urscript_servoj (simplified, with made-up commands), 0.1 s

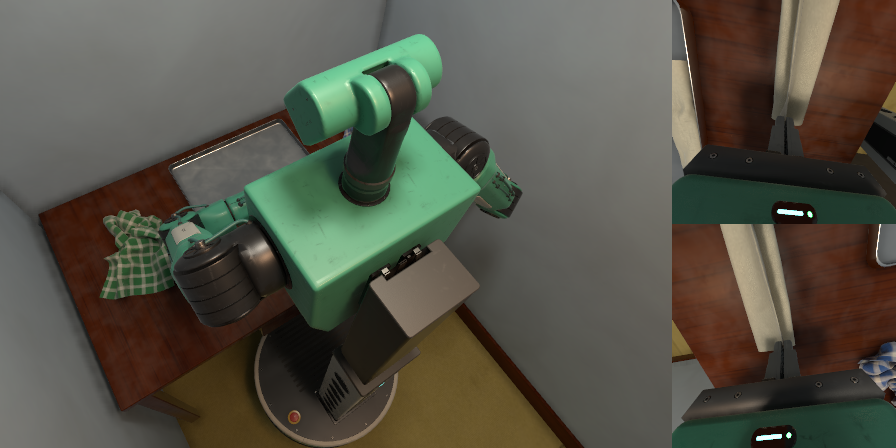R joints -15 41 -13 124 34 -95 -59, 341 -336 878, 0 -1 -100, 100 -1 0, 2. L joints 43 3 -90 98 43 -93 3, 331 -126 878, 0 -1 -100, -100 1 0, 2. Torso joints 810. Base. Camera -197 282 1996, 36 -34 -87, -57 -82 9
right: servoj([-0.2548, 0.7181, -0.2189, 2.1641, 0.5920, -1.6595, -1.0333])
right: rq_move(251)
left: servoj([0.7497, 0.0466, -1.5780, 1.7164, 0.7510, -1.6244, 0.0604])
left: rq_move(251)
set_torso([0.810])
set_base([0.000, 0.000, 0.0000])

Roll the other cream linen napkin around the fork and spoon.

right: servoj([-0.2078, 0.7047, -0.2402, 2.1193, 0.5907, -1.6578, -1.0464])
right: rq_move(250)
left: servoj([0.7565, 0.0478, -1.5712, 1.6791, 0.7560, -1.6010, 0.0298])
left: rq_move(255)
set_base([0.000, 0.000, 0.0001])
